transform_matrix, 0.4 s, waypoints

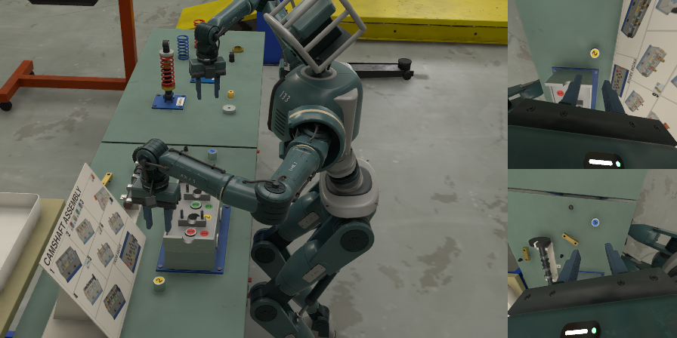R 366 -202 251, 0 0 -100, -95 -31 0, 46. L 427 420 200, -1 -1 -100, 98 -18 0, 38. Base. Camera 154 1717 1229, 2 -84 -55, -100 -4 2
right matrix: 0.307 -0.952 0.003 0.366 -0.952 -0.307 0.002 -0.202 -0.001 -0.004 -1.000 0.251; gripper: 0.046
left matrix: 0.176 0.984 -0.006 0.427 0.984 -0.176 -0.010 0.420 -0.011 -0.004 -1.000 0.200; gripper: 0.038
base: 0.000 0.000 0.000

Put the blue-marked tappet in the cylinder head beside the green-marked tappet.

right matrix: -0.139 -0.990 0.002 0.358 -0.990 0.139 0.001 -0.214 -0.001 -0.002 -1.000 0.152
left matrix: 0.175 0.985 -0.004 0.433 0.985 -0.175 -0.004 0.438 -0.004 -0.003 -1.000 0.192
